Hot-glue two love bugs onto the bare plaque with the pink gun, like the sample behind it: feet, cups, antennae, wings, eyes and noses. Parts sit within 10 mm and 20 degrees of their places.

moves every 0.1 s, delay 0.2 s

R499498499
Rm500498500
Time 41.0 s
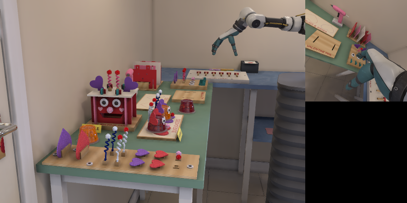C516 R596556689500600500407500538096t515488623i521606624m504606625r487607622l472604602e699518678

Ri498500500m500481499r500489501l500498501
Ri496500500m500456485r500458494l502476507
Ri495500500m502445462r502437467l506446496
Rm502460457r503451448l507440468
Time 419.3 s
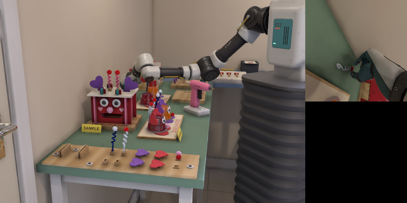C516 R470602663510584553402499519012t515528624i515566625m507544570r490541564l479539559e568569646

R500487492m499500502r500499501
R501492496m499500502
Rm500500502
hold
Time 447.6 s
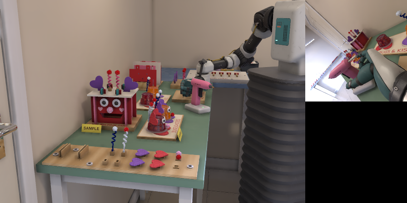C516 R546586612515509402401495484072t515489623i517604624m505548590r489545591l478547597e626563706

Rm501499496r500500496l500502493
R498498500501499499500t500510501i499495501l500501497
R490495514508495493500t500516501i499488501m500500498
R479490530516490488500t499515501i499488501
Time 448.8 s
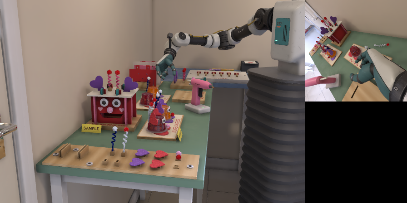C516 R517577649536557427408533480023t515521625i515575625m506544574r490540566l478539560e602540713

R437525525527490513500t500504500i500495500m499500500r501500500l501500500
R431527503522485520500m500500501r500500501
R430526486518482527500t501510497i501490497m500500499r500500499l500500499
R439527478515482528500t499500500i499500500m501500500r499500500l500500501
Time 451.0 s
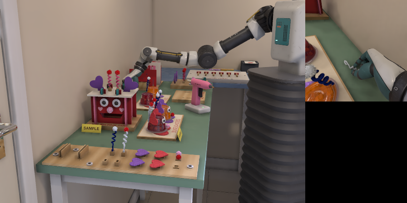C516 R473606659510597477405502468002t515534625i516558626m506543574r490540566l479539560e569557664

R502490499t501515495i502488495m500500497r500500497l501500497
R502479498501499501500t501516495m500500497r500500497
R501476495506493504500t501513496i502489496m500500497r500500497l501501497
R502483491512485509500t501508498i501493498m500500497r500500497
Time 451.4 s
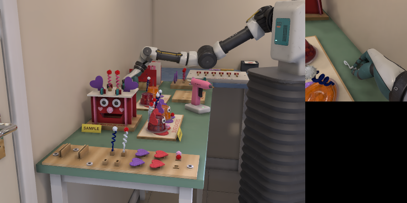C516 R473605658510597477405502468000t515536625i516557625m506544572r490540564l479539558e569557665

R501490486520474516500t501506498i501494498m500500497r500500497l500500498
R499492484526467522500m500500497r500501497l500500498
R497488483530462528500m500500497
R495483483530460532500l500501499
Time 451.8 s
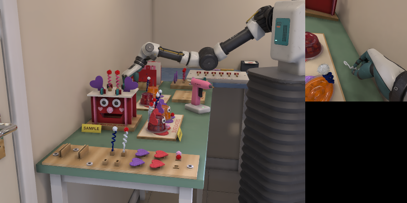C516 R472599655495600500419496442000t515536625i516557625m507544568r490540560l479540554e571561663

R496477476527459534500t501508498r500501499
R499474465524457534500t501509498i501493498m500500499l500501499
R509475447523455531500t502510497i502491497m500501498r500501498
R521480436524454529500t502511496i502490496l500501498
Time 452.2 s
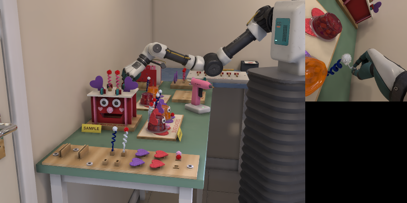C516 R468593649453586519456496410000t515536625i516557625m507544566r490541559l478541553e576566662

R535489436526458530500t502512496i502488496m500501498r499501498
R544496448527463531500t502513496i502488496m500500498
R541500467522474526500
R532498481516482519500
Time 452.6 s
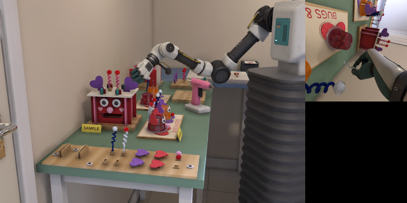C516 R476586626417555505508521402000t515537624i517557625m507545564r490542556l478542551e584575657

R517498492509491511500i501488495
R507499497t501508498i500491497r500501499
Rt501505498i499495498r500501500
Rm500500501r500500501l501499501
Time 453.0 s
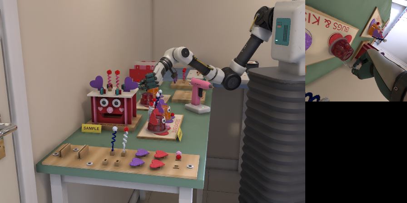C516 R486585619406534494521543412000t515537625i517556625m507545563r490543556l478542551e597583655

Rm500500502r500499502
hold
hold
R501499499
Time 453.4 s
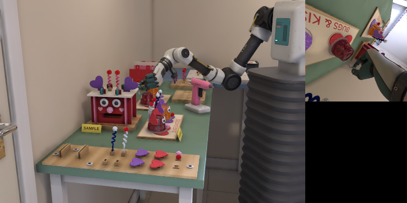C516 R486585619406534494521542412000t515537624i516557625m507545565r490542558l479541552e597583655

hold
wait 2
R501499499500499500500
R503504500499495500500
R506509501499490500500t501505499m500499501r500500501l500500501
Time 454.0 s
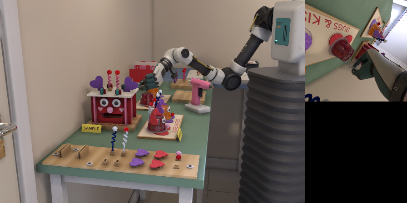C516 R485585619406534494521542412000t515537624i516557625m507545565r490542558l479541552e597583654

R510508502
R510503501
R508499499500499500500
hold
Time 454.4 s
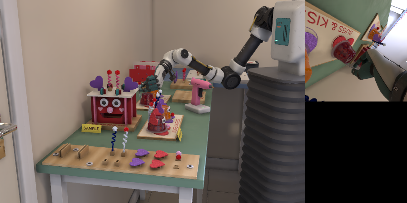C516 R487588619407535486529542414000t515537624i516557625m507544565r490542559l478541553e597583660

hold
R501498500
hold
hold
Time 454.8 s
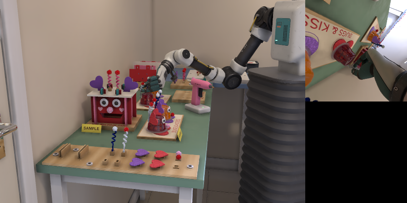C516 R489588619407535485529541414000t515537624i516557625m507544566r490542559l478541553e599583660

hold
hold
hold
hold
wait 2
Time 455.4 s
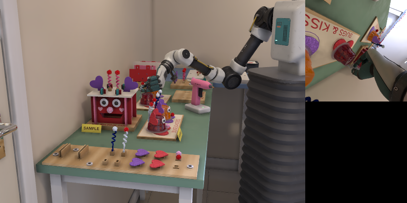C516 R489588619407535485529541414000t515537624i516557625m507544566r490542559l478541553e598583661

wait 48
Rt501504499i500496499m500500501
Rr500500501l501499501
Rm500500502
hold
hold
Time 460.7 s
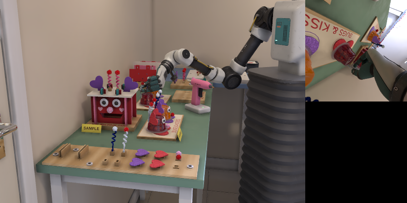C516 R489588619407535485529541414000t515537624i516557625m507544566r490542559l479540554e598583661

Rt501503499i501497499m500500501r500500501l500500501
Rm500500501r500499502
Rt500502499i500498499m500500502l500500502
Rr500499502
Rt500502500m500500502
hold
Ri500498500r500500501l501499501
Rt500501500i500499500
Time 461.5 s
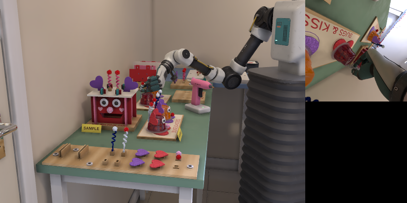C516 R489588619407535485529541414000t515536624i516557625m507544570r490540562l478540556e598583661

Rt500500499i500499500m500500499r500500499l500500499
Rt500498500i500502500r500500499l500501499
Rt500496500i499504500
Rt500493500i499507500m500500501r500500501l500500501
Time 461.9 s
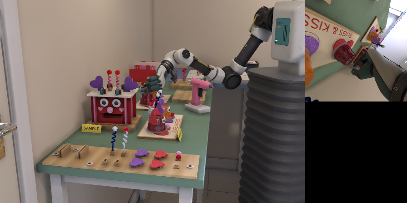C516 R489588619407535485529541414000t515535625i516558626m507544570r490540563l479540557e598583661

Rt500495500i499505500m500500502r500500502l500500502
Ri500503500
Rm499500502r500500502
Rm499500502r500500502l500499501
